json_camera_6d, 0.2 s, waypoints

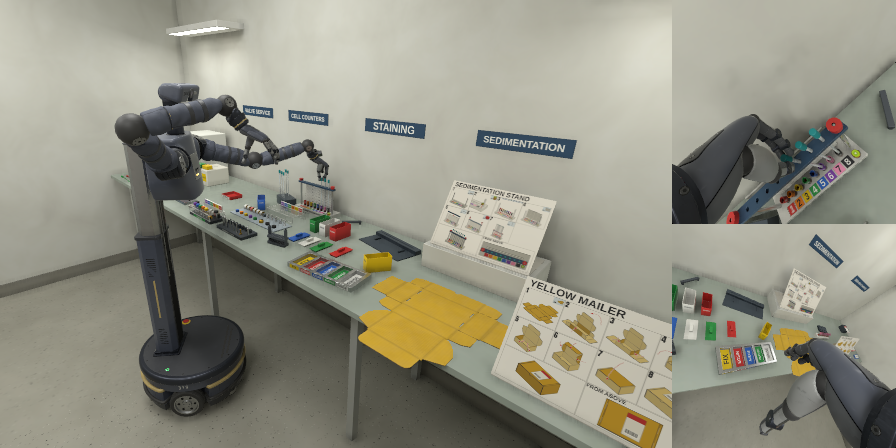R -282 -236 1381, -2 93 36, 99 -3 14, 96, tips 15 -12 123, 21 106 124, 4 106 125, -13 107 122, -28 104 102. L -85 -273 2229, -8 93 35, -80 15 -59, 7, tips 13 -34 126, 23 -54 125, 5 -57 126, -10 -41 60, -21 -40 54. Base. Camera 777, 2 -93 -36
{"right": {"position": [-0.282, -0.236, 1.381], "rotation": [-0.141, -0.356, 0.924, 0.990, -0.031, 0.139], "gripper": 0.096, "thumb": [0.015, -0.012, 0.123], "index": [0.021, 0.106, 0.124], "middle": [0.004, 0.106, 0.125], "ring": [-0.013, 0.107, 0.122], "little": [-0.028, 0.104, 0.102]}, "left": {"position": [-0.085, -0.273, 2.229], "rotation": [0.600, 0.325, -0.731, -0.796, 0.146, -0.588], "gripper": 0.007, "thumb": [0.013, -0.034, 0.126], "index": [0.023, -0.054, 0.125], "middle": [0.005, -0.057, 0.126], "ring": [-0.010, -0.041, 0.060], "little": [-0.021, -0.040, 0.054]}, "base": [0.000, 0.000, 0.000]}

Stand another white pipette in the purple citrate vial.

{"right": {"position": [-0.283, -0.236, 1.381], "rotation": [-0.141, -0.355, 0.924, 0.990, -0.031, 0.139], "gripper": 0.096, "thumb": [0.015, -0.012, 0.123], "index": [0.021, 0.106, 0.124], "middle": [0.004, 0.106, 0.125], "ring": [-0.013, 0.107, 0.122], "little": [-0.028, 0.104, 0.102]}, "left": {"position": [-0.085, -0.274, 2.229], "rotation": [0.600, 0.326, -0.731, -0.796, 0.146, -0.588], "gripper": 0.014, "thumb": [0.013, -0.031, 0.126], "index": [0.023, -0.059, 0.125], "middle": [0.005, -0.062, 0.126], "ring": [-0.010, -0.041, 0.060], "little": [-0.021, -0.040, 0.054]}, "base": [0.000, 0.000, 0.000]}
